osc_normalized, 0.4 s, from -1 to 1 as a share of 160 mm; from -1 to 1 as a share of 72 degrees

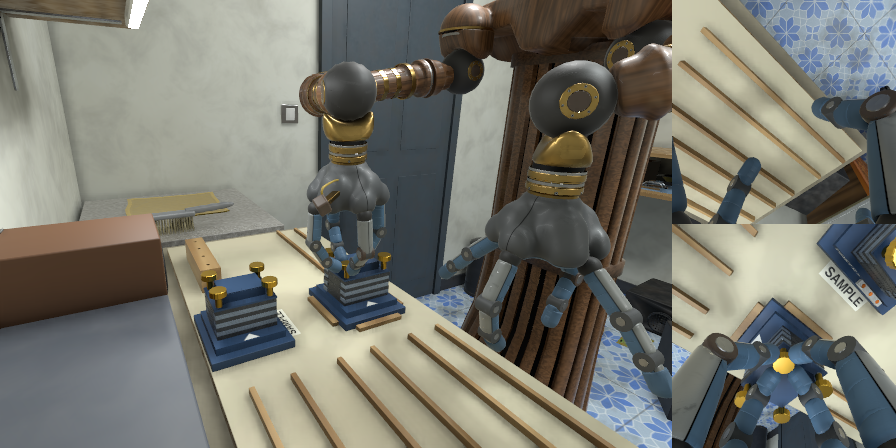R 659 147 125, -6 -8 -99, -2 -100 8, 20, tips 0 -21 176, 20 1 176, 0 19 176, -19 1 176. L 531 409 115, 0 0 -100, -100 -6 0, 88, tips 0 54 179, 146 0 158, 0 -54 179, -146 0 157. Camera 951 688 391, -42 -85 -31, -90 44 2

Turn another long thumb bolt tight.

[0.003, 0.000, 0.011, 0.003, 0.005, 0.040, 0.77, 0.000, -0.032, 0.012, 0.066, 0.004, 0.030, 0.005, 0.062, 0.028, -0.072, 0.007, 0.045, -0.001, 0.002, 0.000, 0.000, 0.000, 0.000, 0.10, 0.000, 0.000, 0.000, 0.000, 0.000, 0.000, 0.000, 0.000, 0.000, 0.000, 0.000, 0.000]
